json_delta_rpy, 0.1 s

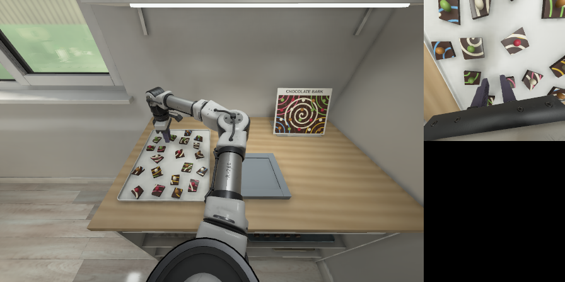R 830 134 59, 0 0 -100, -99 14 0, 25. Base. Head -8 42. Camera 253 -12 535, 74 -10 -67, -14 -99 0

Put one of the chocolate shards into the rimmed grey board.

{}
